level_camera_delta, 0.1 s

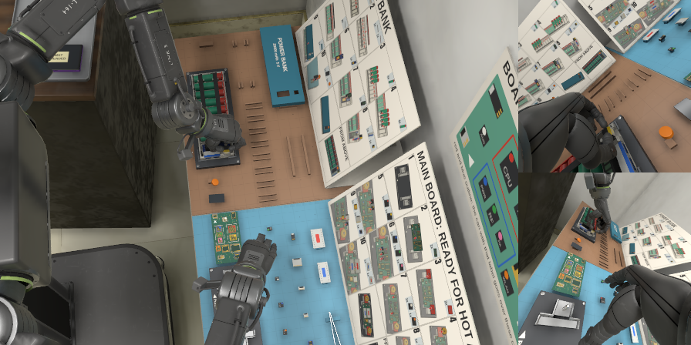R -4 1208 327, 0 100 1, 28 -1 96, 81, tips 13 -10 103, 18 89 104, 3 90 105, -10 90 102, -24 88 86. L -54 1256 605, 0 100 0, -99 0 -15, 4, tips 14 -26 91, 15 -48 93, 6 -37 57, -9 -34 52, -18 -33 46. Base. Camera 2140, 1 92 40, 100 -1 0

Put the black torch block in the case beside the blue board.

R500500500500500500500t500500500i500500500m500500500r500500500l500500500 L501500499498498496496t500496498i500504498m500500500r500500500l500500500 B500500500
